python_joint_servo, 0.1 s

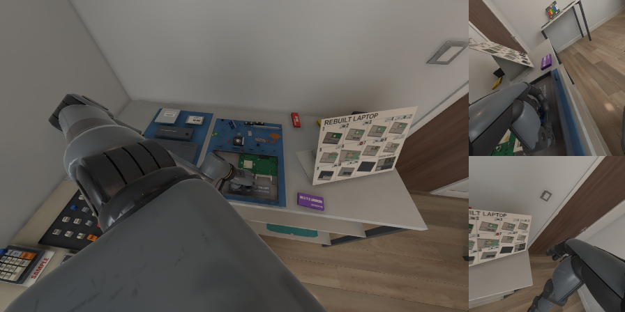R joints 59 74 -26 98 -108 88 -149, 582 -242 429, 0 0 -100, 100 0 0, 96, tips 17 -13 122, 29 106 123, 6 107 125, -18 107 121. L joints -23 83 -42 132 -6 -20 55, 315 226 25, 2 -3 -100, -81 58 -3, 7, tips 17 -30 108, 25 -63 109, 6 -44 75, -13 -40 66. Torso joints 737. Base. Head 47 55. Camera 99 53 661, 39 43 -82, 74 -68 0
right.servo_j([1.029, 1.298, -0.457, 1.714, -1.878, 1.528, -2.593])
right.gripper.move(0.096)
right.move_thumb(0.017, -0.013, 0.122)
right.move_index(0.029, 0.106, 0.123)
right.move_middle(0.006, 0.107, 0.125)
right.move_ring(-0.018, 0.107, 0.121)
left.servo_j([-0.395, 1.453, -0.740, 2.311, -0.109, -0.356, 0.963])
left.gripper.move(0.007)
left.move_thumb(0.017, -0.030, 0.108)
left.move_index(0.025, -0.063, 0.109)
left.move_middle(0.006, -0.044, 0.075)
left.move_ring(-0.013, -0.040, 0.066)
torso.move(0.737)
base.move(0.000, 0.000, 0.000)
head.move(0.829, 0.954)

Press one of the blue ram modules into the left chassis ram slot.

right.servo_j([1.029, 1.298, -0.458, 1.713, -1.879, 1.527, -2.594])
left.servo_j([-0.380, 1.421, -0.762, 2.283, -0.114, -0.355, 0.947])
left.gripper.move(0.008)
head.move(0.828, 0.954)
